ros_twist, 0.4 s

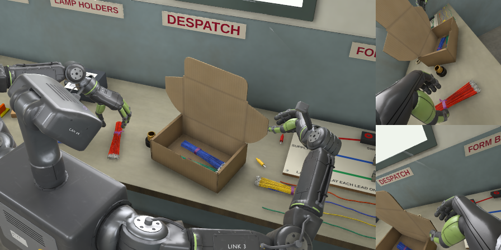R 641 -217 211, -1 84 -54, 100 2 3, 30, tips 15 24 124, 21 69 125, 4 69 125, -13 70 121, -28 72 110. L 489 289 74, 0 -1 -100, -56 83 -1, 50, tips 15 -14 124, 21 -79 125, 4 -79 125, -12 -80 122, -28 -82 110. Base. Camera -381 -629 1114, 62 44 -64, 57 -82 0

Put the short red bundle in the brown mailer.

right_twist: {linear: {x: 0.000, y: 0.000, z: 0.000}, angular: {x: 0.00, y: 0.00, z: 0.00}}
right_gripper: {position: 0.030}
right_thumb: {thumb_x: 0.000, thumb_y: 0.000, thumb_z: 0.000}
right_index: {index_x: 0.000, index_y: 0.000, index_z: 0.000}
right_middle: {middle_x: 0.000, middle_y: 0.000, middle_z: 0.000}
right_ring: {ring_x: 0.000, ring_y: 0.000, ring_z: 0.000}
right_little: {little_x: 0.000, little_y: 0.000, little_z: 0.000}
left_twist: {linear: {x: 0.007, y: 0.003, z: -0.106}, angular: {x: 0.00, y: 0.01, z: -0.02}}
left_gripper: {position: 0.042}
left_thumb: {thumb_x: 0.000, thumb_y: -0.018, thumb_z: 0.000}
left_index: {index_x: 0.000, index_y: 0.008, index_z: 0.000}
left_middle: {middle_x: 0.000, middle_y: 0.001, middle_z: 0.000}
left_ring: {ring_x: 0.000, ring_y: 0.010, ring_z: 0.000}
left_little: {little_x: 0.000, little_y: 0.010, little_z: 0.000}
cmd_vel: {linear: {x: 0.000, y: 0.000}, angular: {z: 0.000}}
